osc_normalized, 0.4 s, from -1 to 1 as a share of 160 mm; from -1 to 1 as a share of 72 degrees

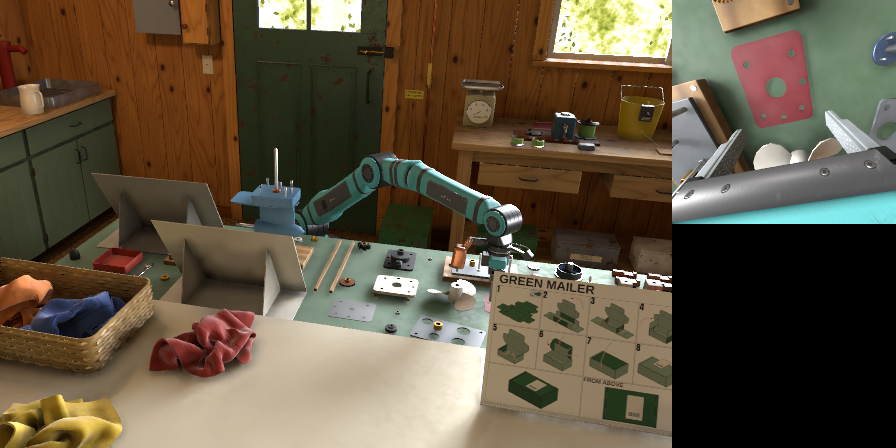R 725 759 57, 0 0 -100, 100 -1 0, 110. Base. Camera 2351 628 967, -89 -20 -41, -22 97 2

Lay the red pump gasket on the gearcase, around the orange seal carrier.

[-0.005, -0.003, -0.099, 0.000, 0.000, 0.000, -1.00, 0.000, 0.000, 0.000]
